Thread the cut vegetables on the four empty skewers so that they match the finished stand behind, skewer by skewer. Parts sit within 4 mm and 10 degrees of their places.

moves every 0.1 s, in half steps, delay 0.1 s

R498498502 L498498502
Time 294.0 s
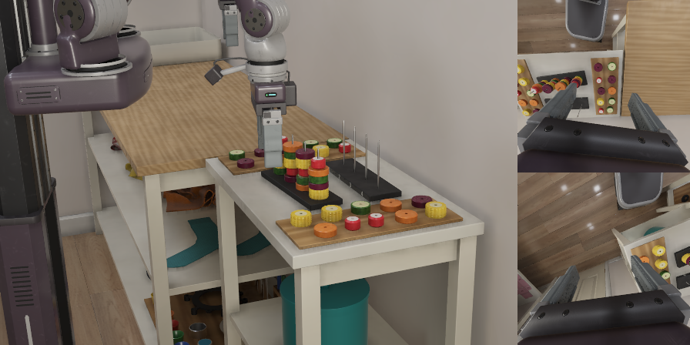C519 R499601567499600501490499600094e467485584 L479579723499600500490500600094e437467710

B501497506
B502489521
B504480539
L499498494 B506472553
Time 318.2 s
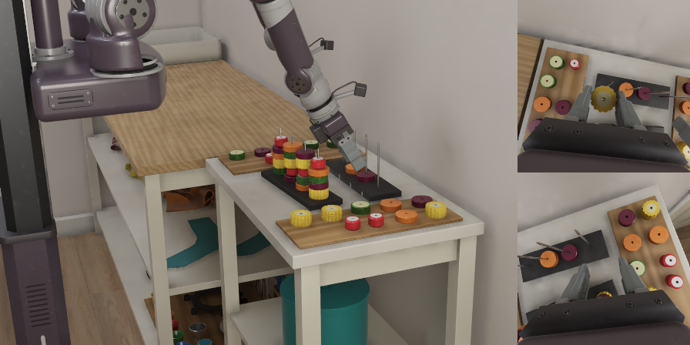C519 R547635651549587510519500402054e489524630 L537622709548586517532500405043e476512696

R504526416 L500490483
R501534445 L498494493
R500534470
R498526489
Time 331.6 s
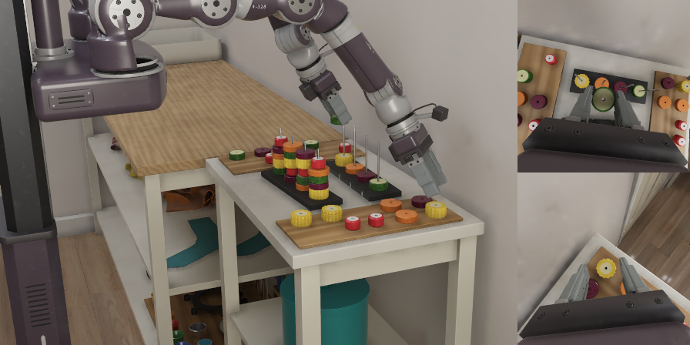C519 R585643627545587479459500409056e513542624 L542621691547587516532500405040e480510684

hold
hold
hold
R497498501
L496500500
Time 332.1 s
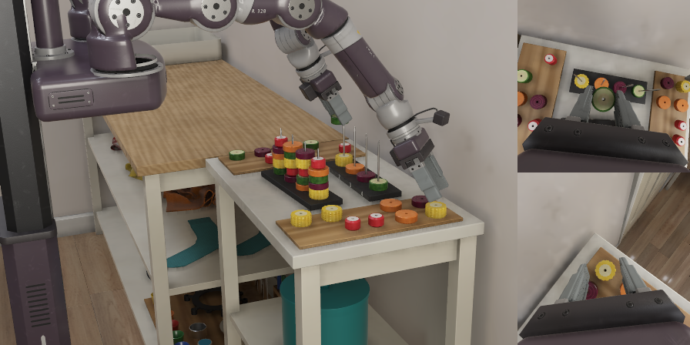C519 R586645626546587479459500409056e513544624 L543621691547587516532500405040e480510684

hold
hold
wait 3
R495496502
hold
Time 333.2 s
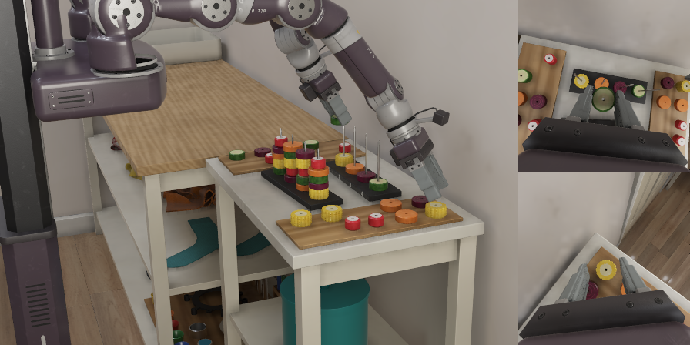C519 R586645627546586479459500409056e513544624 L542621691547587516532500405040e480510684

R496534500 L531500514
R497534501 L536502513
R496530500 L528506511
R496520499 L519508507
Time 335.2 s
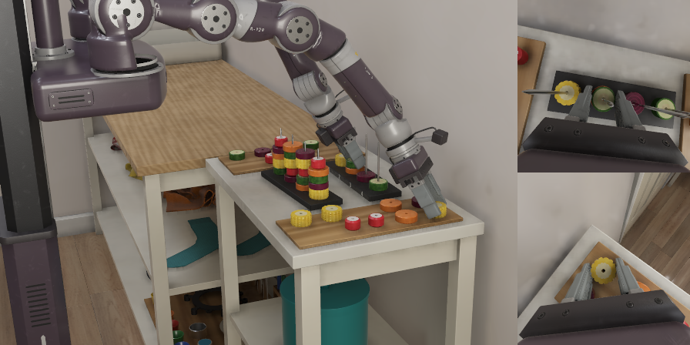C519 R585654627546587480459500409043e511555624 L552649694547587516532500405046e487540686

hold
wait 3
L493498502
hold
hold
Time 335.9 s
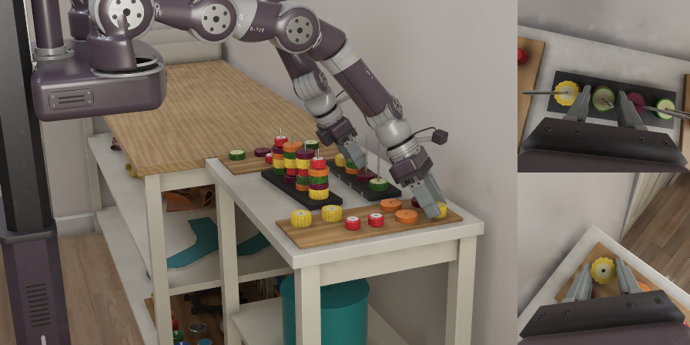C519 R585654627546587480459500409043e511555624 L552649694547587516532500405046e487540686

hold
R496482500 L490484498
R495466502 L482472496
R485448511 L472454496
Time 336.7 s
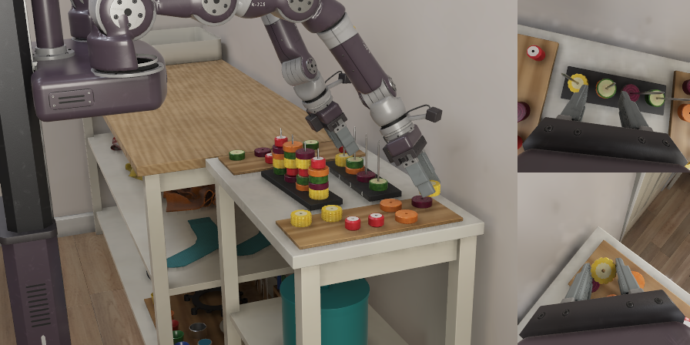C519 R581642631546587481462500407043e512538627 L544639695547586518535500406056e483527686

R455450541499462502500 L453494553500464500500
R461460535499460502500e492466504 L462500545499462502500e511492511
R464464533500460500500e482454497 L466502541499462502500
R462464533500460500500 L466502539500462500500
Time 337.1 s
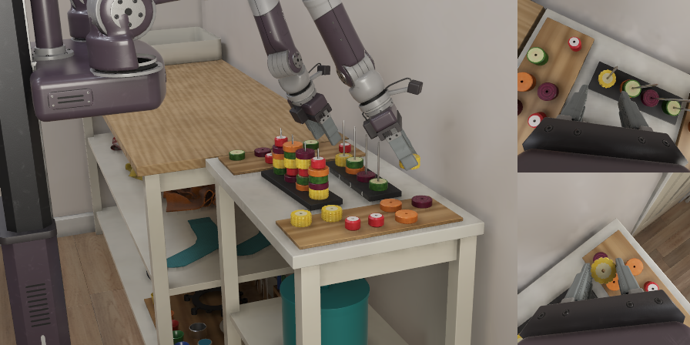C519 R573631640550586493487500401043e508523629 L535637706542587527556499417056e482523689

R459464536499460502500 L468502539502462501500
R453466540499460502500 L466504541502462501500
R449466545500460500500 L465504542500464500500
R445472550500468500500 L462506545500464500500
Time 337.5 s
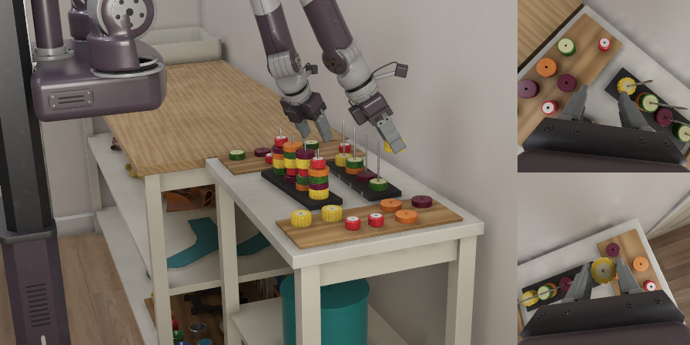C519 R566624648550587508515500401043e502515629 L529637714532587538576500435056e483523691

R442480551499478502500 L460508549500464500500
R451492546 L458512555500472500500
R463502535502496501500 L457516557500480500500
R476508523 L465518547
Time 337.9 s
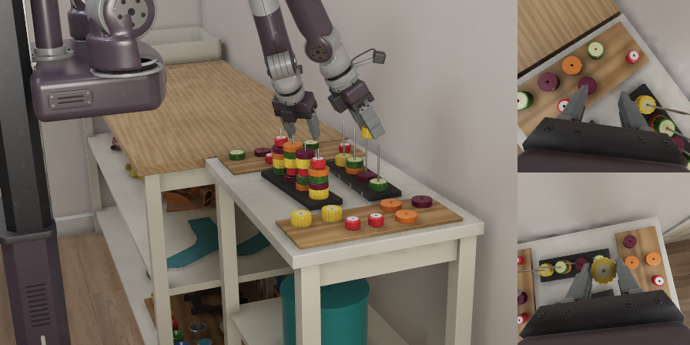C519 R555619658547587515532499405043e495510631 L521639724523587544589500455056e483524696

R485504511 L475518531502496501500
R492502504 L486516514
L494510504
L496506499
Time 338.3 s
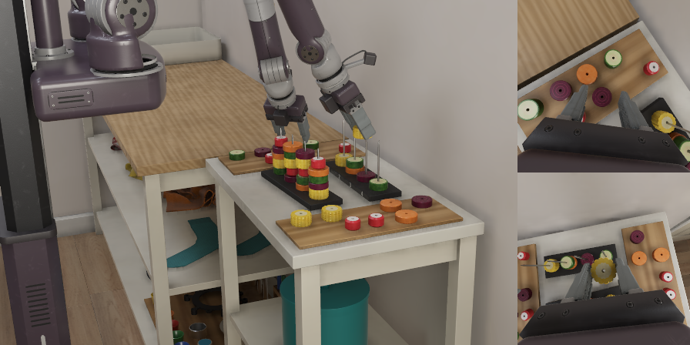C519 R552621661547587516532500405043e493512633 L516644731520587546591500459056e483527701

hold
hold
hold
hold
hold
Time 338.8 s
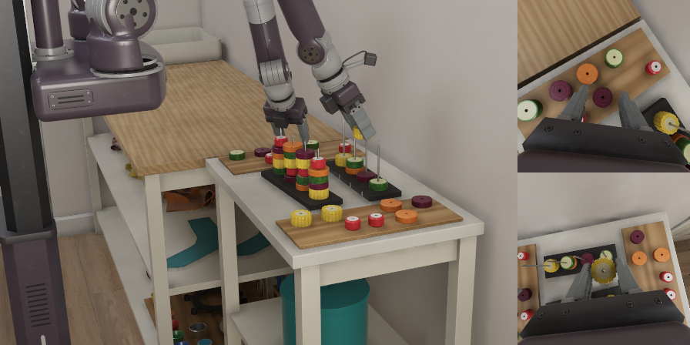C519 R552621661547587516532500405043e493512633 L516645731520587546591500459056e483528701

R499498497 L501498498
hold
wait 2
R509498504 L498510499
R521498508 L500522500
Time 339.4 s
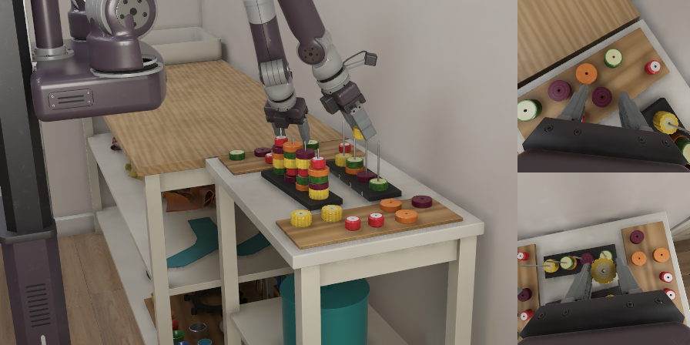C519 R552621661547587516532500405043e493512633 L516645731520587546591500459056e483528701

R531502509 L502534501
R534504511 L500536500
R529506509 L499530497
R517508506 L499520497
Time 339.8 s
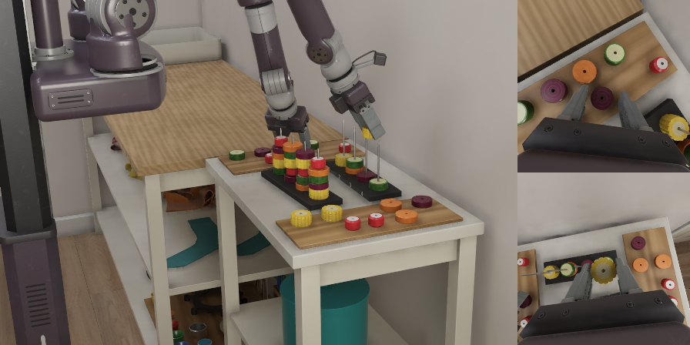C519 R559622663547587516532500405043e498513635 L516651731520587546591501459056e484535701

R506510502 L498512499
R500510500 L498504499501500498497
R496514499
R498518499
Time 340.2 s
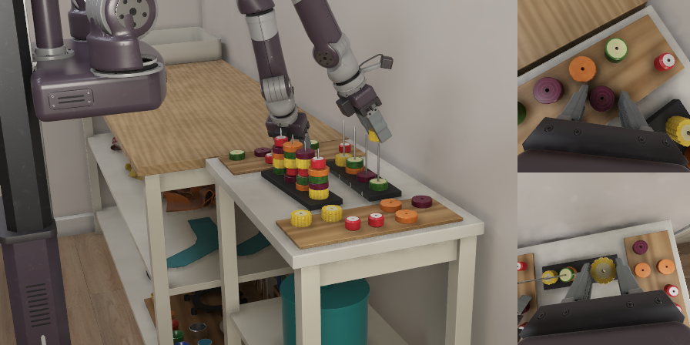C519 R561624664547587516532500405043e500516636 L517654731520586546591500459055e484538701

R498530499 L498500499498500499497
R499542497
R499558497 L498500499500500500497
R498570499
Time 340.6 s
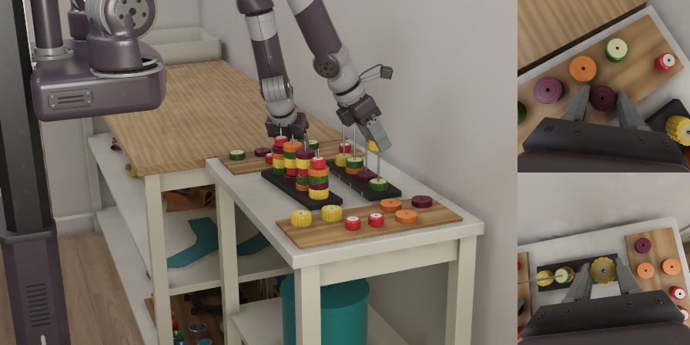C519 R561630664547587516532500405043e500522636 L516654731520587546591500459050e484538701

R498568499 L498500499500500500497
R496558499
R498538499 L498500499498500499497
R498524499
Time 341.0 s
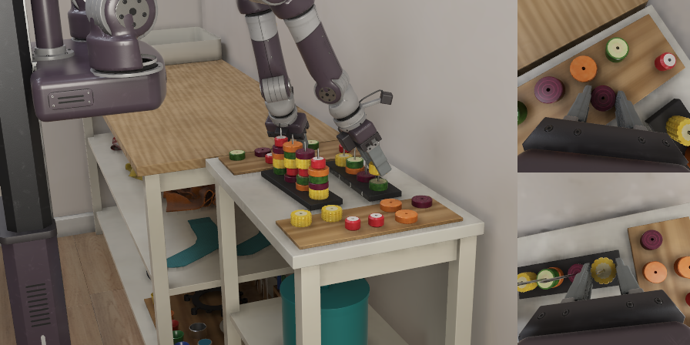C519 R561644664547587516532500405043e501535636 L516654731520587546591500459044e484538701

R498512499
R496506499500500500505
hold
hold
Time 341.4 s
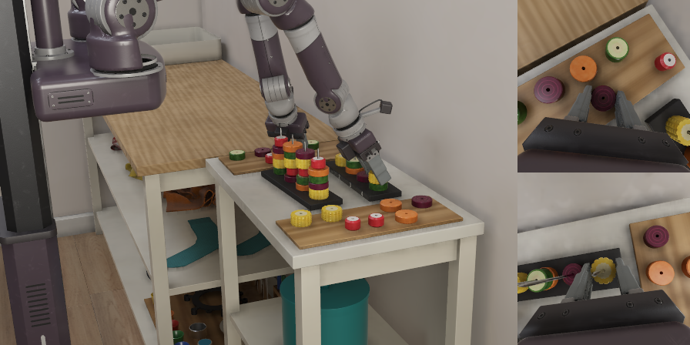C519 R561648664547587516532500405048e501539636 L516654731520587545591500459043e484538701

hold
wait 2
R494486498 L498486499
R489470496 L501470498
R484450492 L509448486
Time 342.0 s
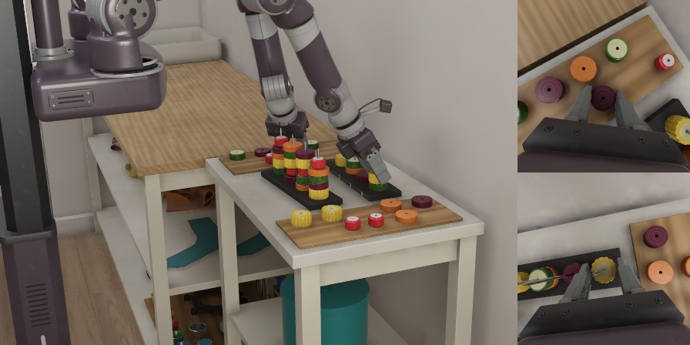C519 R561647664547587516532500405048e500539636 L516653731520587545591500459043e484537701

R477436487500500500510 L519438473500504500500
R474418478500504500500 L527438463502516501500
R477414466500510500500 L530446460503530499500
R494436442500518500500 L528456466501538498500
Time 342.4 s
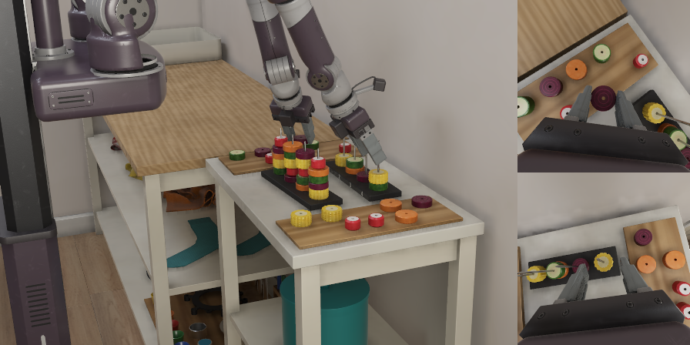C519 R557632661548586516530501405058e497526634 L521641725523587544588500453043e483527698

R510470421497524501500 L523466472500540500500
R526514414497526501500 L520474475499540502500
R535544419499524502500 L519476477500540500500
R528562436500518500500 L517476477498540499500
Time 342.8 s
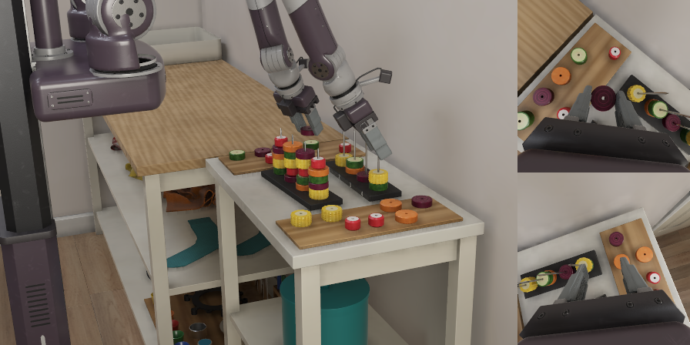C519 R560629646549587507515500401058e498518628 L526635720535587536571500430043e481520696

R519562454500512500500e529556485 L517474477498540499500
R508552473e520552492 L518472475500540500500e493490506
R502540488 L519470473500540500500e494478504
R500526496499500497500 L522466470500534500500e494478500
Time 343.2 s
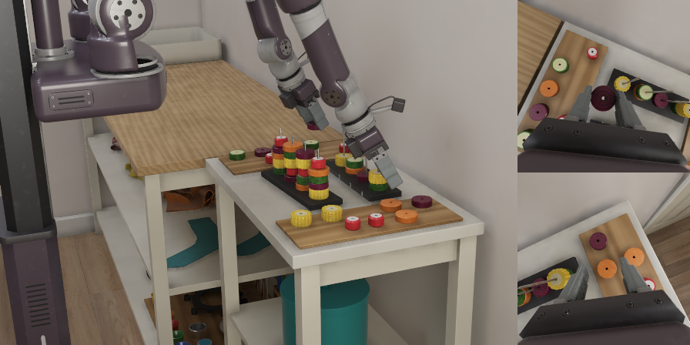C519 R564641638549587504508500400058e503529624 L530630714544587524548500412043e479516697

R498516499 L525464469500528500500
L523468468500518500500
R498500499 L521470472
L515480478
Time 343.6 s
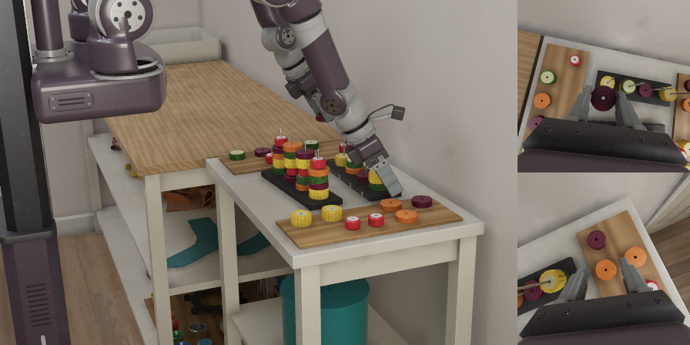C519 R564644638550587504508500400058e503533624 L535623708547587516532500405043e477511696

L509488488498500499500
L502494494
hold
hold
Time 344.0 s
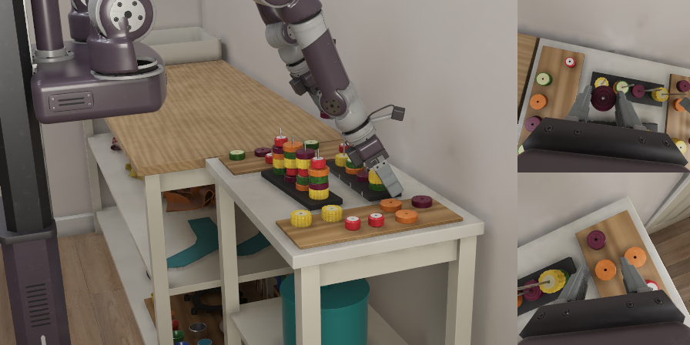C519 R564645638550587504508500400058e503534624 L537621706547587516532500405043e477509694

hold
R498510499 L509498504
R498524499 L521498508
R497534501 L532500512
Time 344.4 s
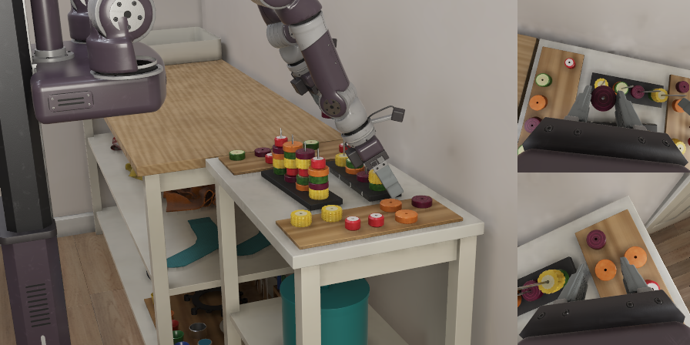C519 R564646638550587504508500400058e503534624 L539621706547587516532500405043e478509694

R497536501 L536502513
R498530499 L527506512
R498520499 L516508508501500498500
R496510499 L506510502
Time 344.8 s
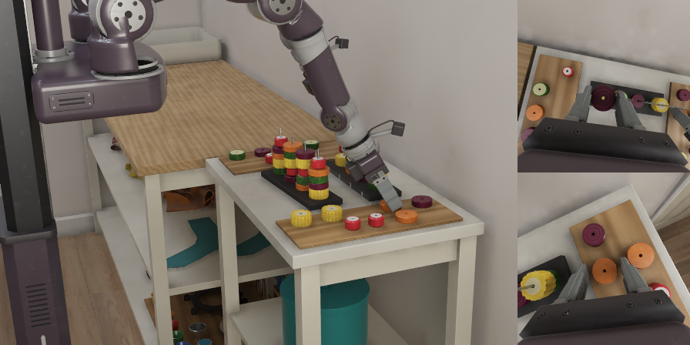C519 R565653638550587503508500400058e503541624 L546622709547587516532500405043e481512696

R496504500500500500497 L500510500
R496502499 L498514499
L496520500
R498500499500500500497 L497530501
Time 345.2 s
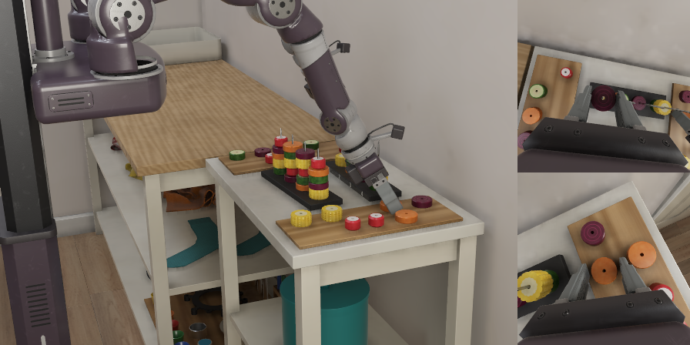C519 R564654638550587503508500400055e504543624 L546625709547587516532500405043e482515696

L497540501
R498500499500500500497 L498554499
L498564499
R498500499500500500497 L496564499
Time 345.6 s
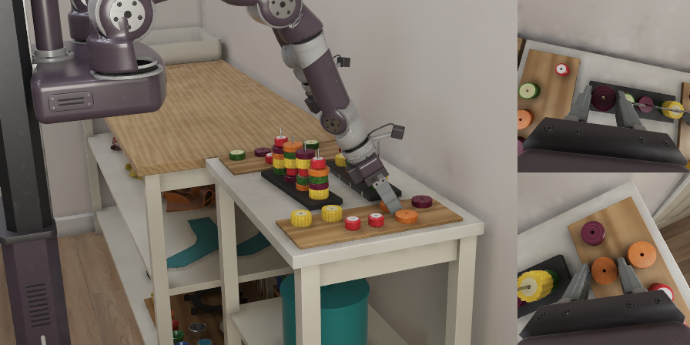C519 R564654638549587503508500400049e504543624 L546635709547587516532500405043e483523696

L498554499
R498500499501500498497 L498538499
L498524499
R498500499500500500497 L498510499
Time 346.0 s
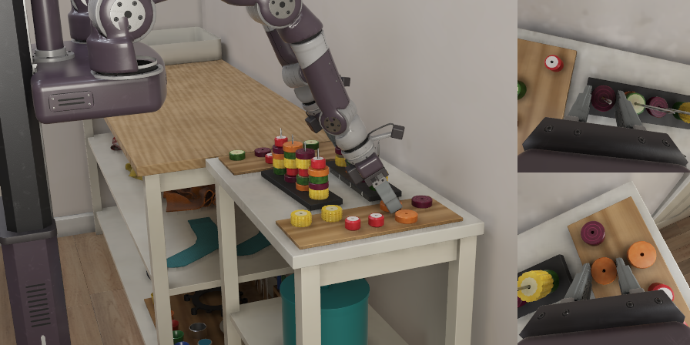C519 R564654638550587504508500400045e503543624 L546645709547587516532500405043e484534696

L496504499500500500505
L498500499
hold
hold
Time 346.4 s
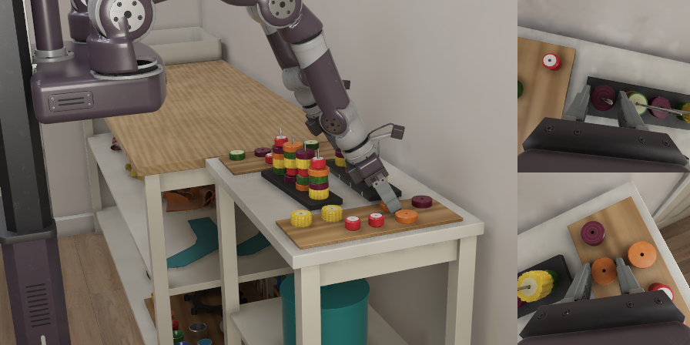C519 R564654638550587503508500400044e504543624 L546647709547587516532500405048e485536696

hold
R498486499 L492486499
R498470499 L486470497
R497448501 L478450496
R492430505 L469434497500500500506
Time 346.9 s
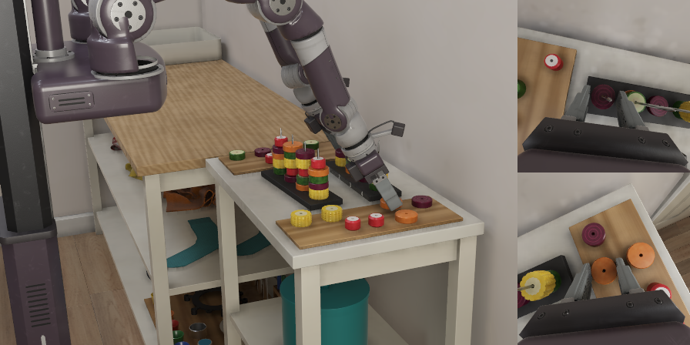C519 R565652638550587503508500400044e503541624 L546644708547587516532500405048e484533696

R486416520500492500500 L460418509500496500500
R478410537500484500500 L453416527500488500500
R470414553500474500500 L456444560500480500500
R463424565500468500500 L462482590499474502500
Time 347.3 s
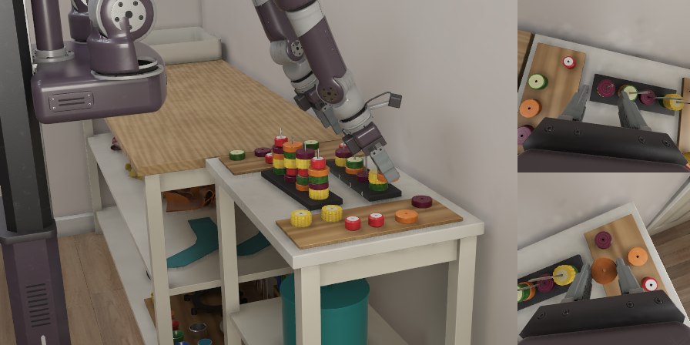C519 R562636642550587506513500401044e501526625 L539629710547586518535500406054e479517697

R462444567500472500500 L470510608499470502500
R465460564499482502500 L476522611500468500500
R472472552499490502500 L476530609502470501500
R477480538 L477536602502474501500
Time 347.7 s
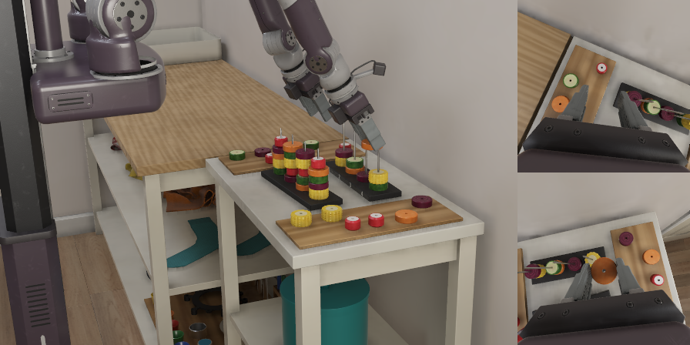C519 R556624655548587515530499405044e494515629 L533629730543587526553499415054e477517707

R485486524 L479544584502484501500
R491492514 L484548565503492499500
L490544539501496498500
L493538519e506540517
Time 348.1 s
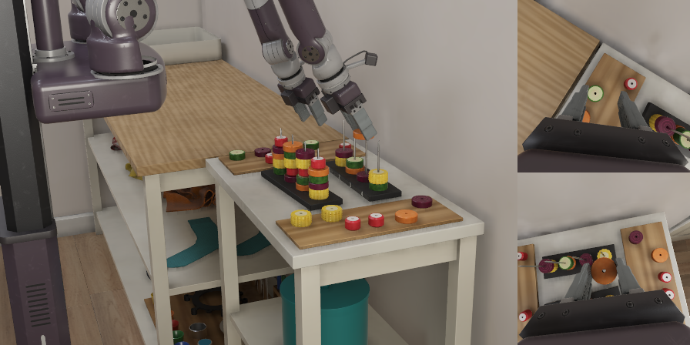C519 R553621661547587515532499405044e493511633 L529638748539587531563500422054e477526717

L496528505
L497518501
hold
hold
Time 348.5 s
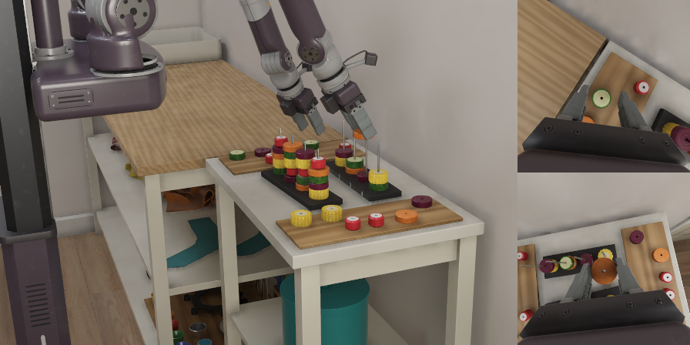C519 R553621661547587515532499405044e493511633 L529644751539587531564499423054e477532720

L497498497
hold
R498498499
R508498501 L498510499
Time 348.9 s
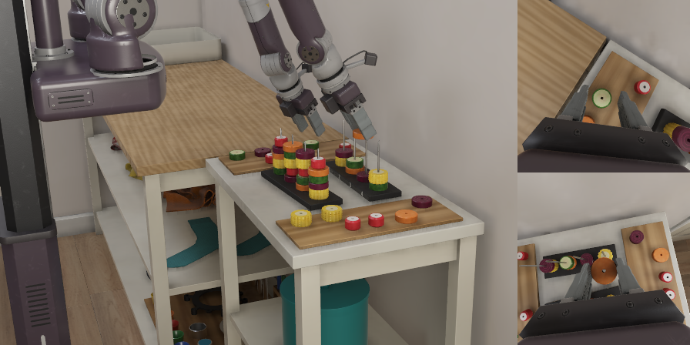C519 R553621661547587515532500405044e493511633 L529645751539587532564499423054e477532720

R519498505 L497522497
R533500510 L495534496
R536502511 L497536497
R531506509503500499500 L498530499
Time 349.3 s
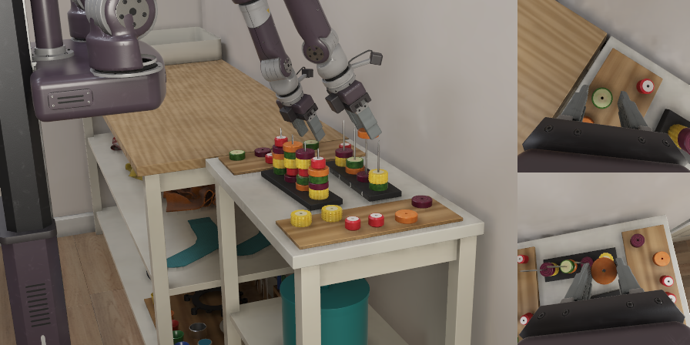C519 R556621663547587515532500405044e497512635 L529649750539587532564499423054e478536720

R519508505 L498520499
R506508500 L497510497
R501508498 L497504497500500500497
R497516497
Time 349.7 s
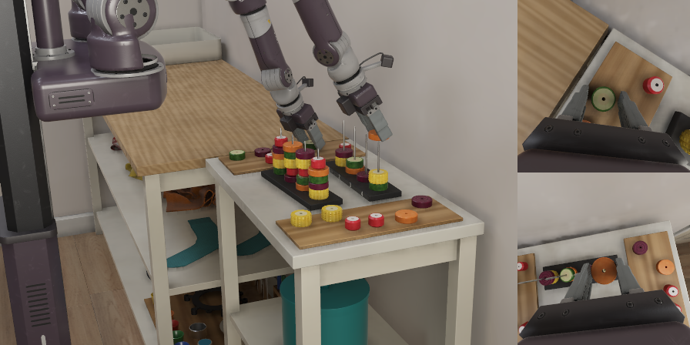C519 R562623664547587516532500405044e500515635 L529654750539587532564499423054e478541720

R499520497 L498500499500500500497
R498526499
R498530499 L498500499500500500497
R498542499
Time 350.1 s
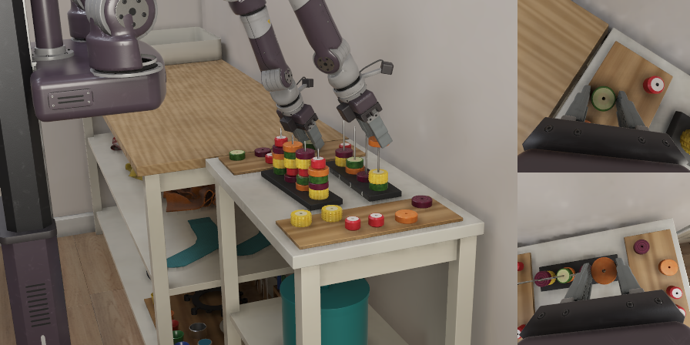C519 R561628664547587516532500405044e500519636 L529654750538587532564500423048e478542720

R497552497 L496500499500500500497
R497552497
R498542499 L499500497500500500497
R498528499
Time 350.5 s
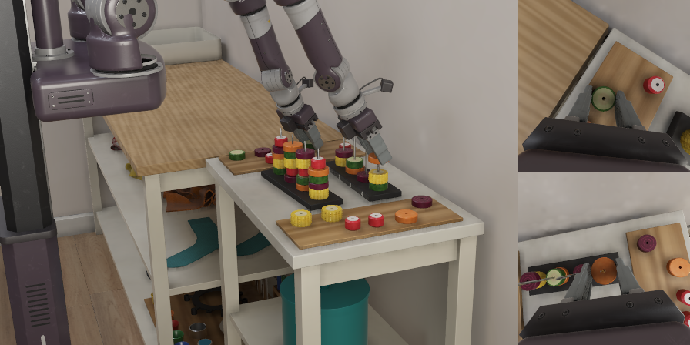C519 R561638664547587516532500405044e501529636 L529654750538587532564500423042e478541720

R496518499
R499508497 L496498499500500500497
R499504497500500500506
hold
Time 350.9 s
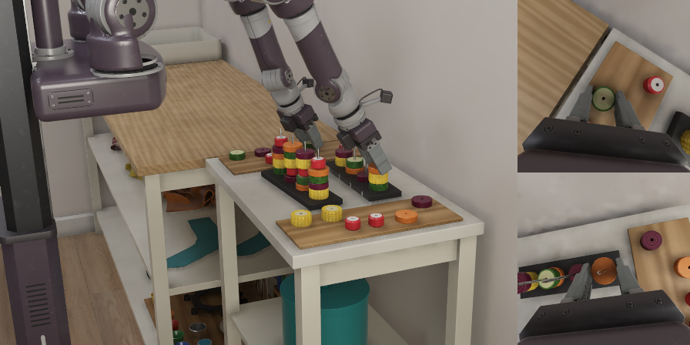C519 R561643664547587516532500405044e501534636 L529654750538587532564500423040e478541720

R496498499
hold
hold
hold
R493486495 L498486499
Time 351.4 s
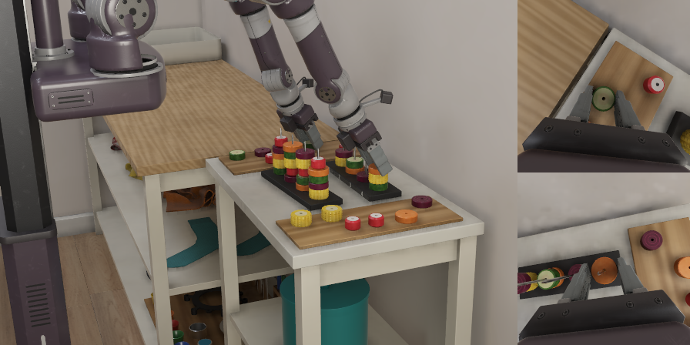C519 R561643664547587516532500405050e501534636 L529654750538587532564500423040e478541720

R486474493 L498470495
R474458488 L501452481
R466450477500500500497 L504444461500502500500
R461456449500506500500e474452471 L510438438500508500500e506468483
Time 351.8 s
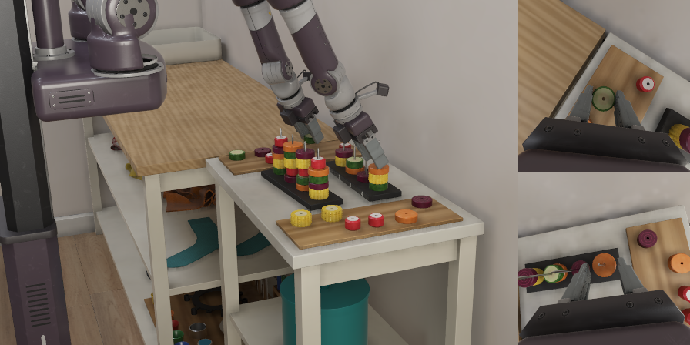C519 R558637663547587516532500405050e498529635 L529648748538587532564500423040e478536719

R459474421500512500500e473466458 L514438418500516500500e504442455
R461494404500520500497 L515440408500526500500e503442452
R467508400499528502500 L518442406500534500500e498448454
R471516401499534502500 L517446408500536500500e493454457
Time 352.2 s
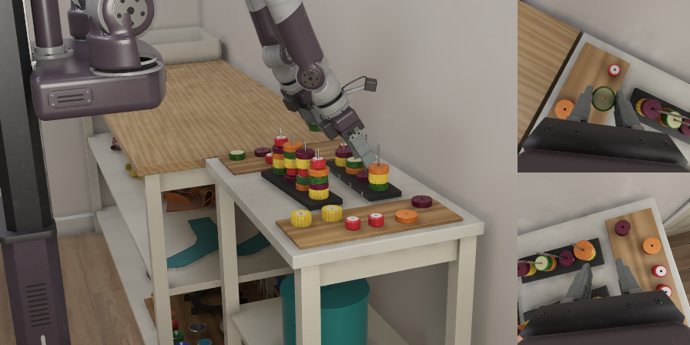C519 R551632648549586512522501403044e492522627 L532636732542587527553500415040e479524710

R472518404498536499500 L517446408500534500500e491456456
R472522404498534499500 L514452416500526500500
R473526402498530499500 L513458426498516499500
R475526412500520500500 L511468442498508499500
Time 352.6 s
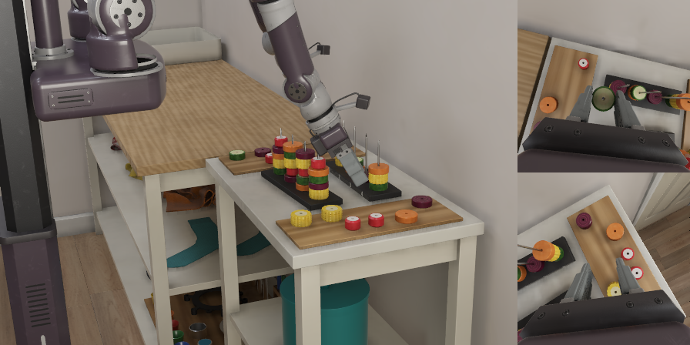C519 R545637628550587500499500400044e490522620 L535626714547586518534501406040e477514700

R479526426500512500500 L510476457
R484524447 L503486474
R489522466 L502490484
R492518482 L500494494
